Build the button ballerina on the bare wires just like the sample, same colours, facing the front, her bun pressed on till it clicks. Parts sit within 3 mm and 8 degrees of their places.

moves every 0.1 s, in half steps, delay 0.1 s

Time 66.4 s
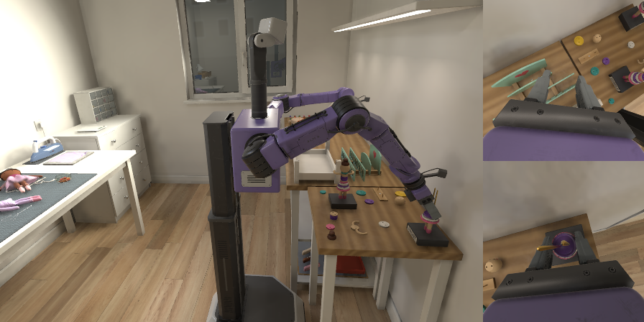C522 R666646475555583487478500403044e576548458 L656609613539582458427500431050e553574654

hold
R500500500500500500519
hold
hold
hold
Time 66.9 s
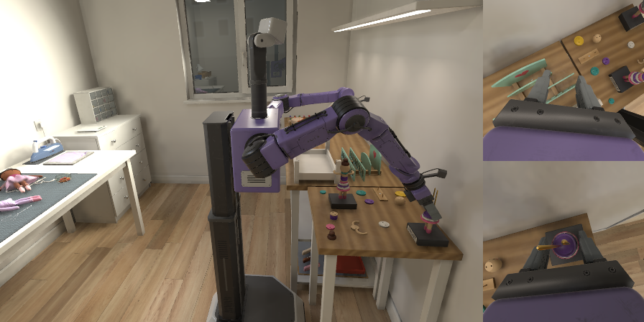C522 R666647475555583487478500403063e576548458 L656609613540582458427500431050e553574654

R497496500
R494490502500498500500
R481486508500492500500
R465488520500484500500
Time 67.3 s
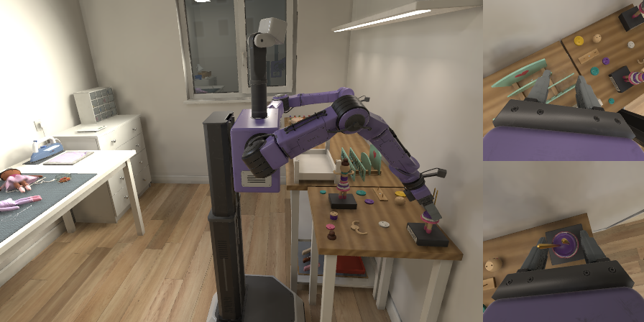C522 R666646475555583487478500402063e575547458 L656609613539582458427500431050e553574654

R442502536500474500500
R422522552500464500500
R406544568500456500500
R398560577501452502500
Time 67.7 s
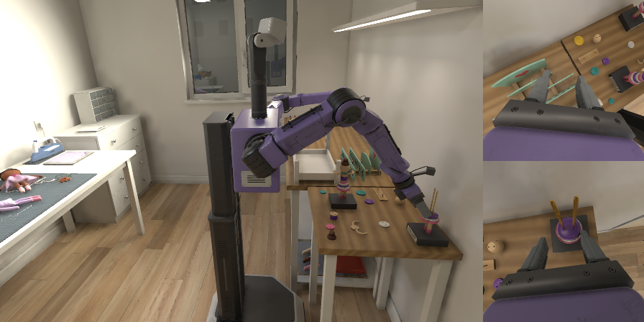C522 R657646480557582495492500400063e573542459 L656609613539582458427500431050e553574654

R397568580500452503497
R405564577501454502500
R423552564501460502494
R444538549503470500500
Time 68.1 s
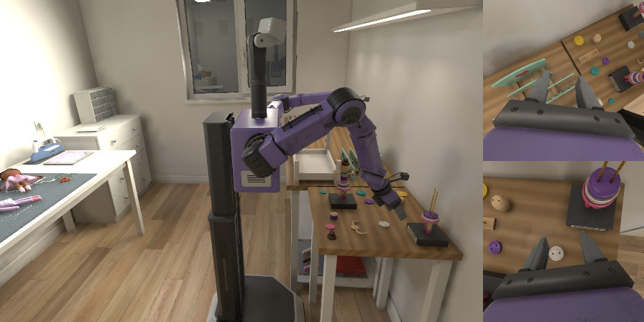C522 R642656493555583509517499402057e572542458 L656609613539582458427500431050e553574654

R466522531502480499500
R483512517
R493504507500496500500
hold
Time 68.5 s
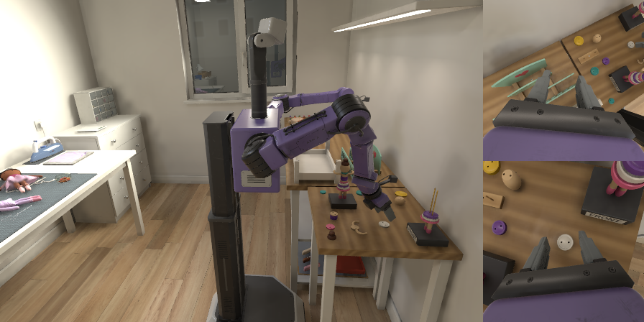C522 R636660498554583516528500404057e574546453 L656609613540582458427500431050e553574654

hold
hold
R504516499
R508534501
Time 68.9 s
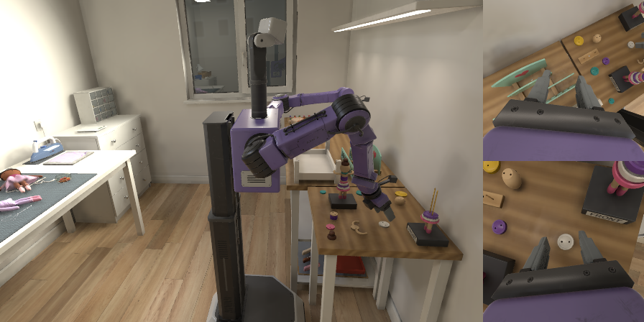C522 R636660498554583515528500404057e574546453 L656609613540582458427500431050e553574654

R511550502
R511554502
R507544503
R503532500
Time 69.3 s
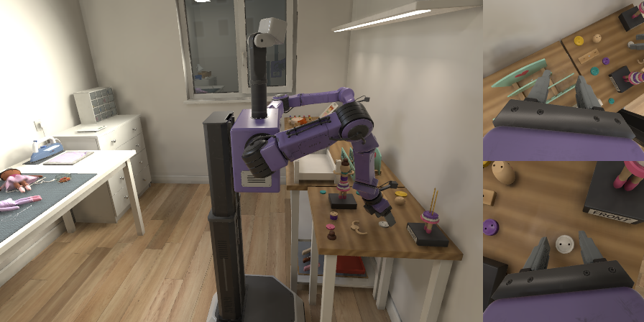C522 R638668498554583515528500404057e577552453 L656609613539582458427500431050e553574654

hold
hold
hold
R500500500500500500460
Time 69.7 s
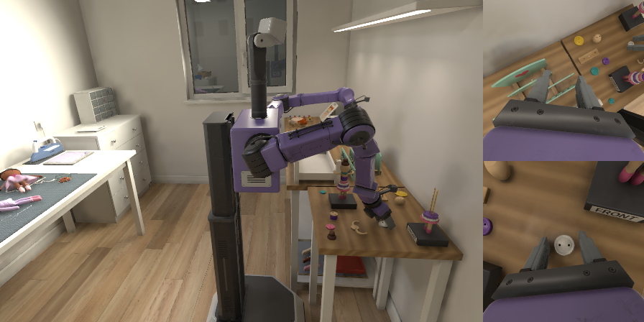C522 R638670498554583515528500404057e578556453 L656609613540582458427500431050e553574654

R500500500500500500460
R500500500500500500460
R500500500500500500490
R500500500500500500490
R500500500500500500490
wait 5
Re499504488
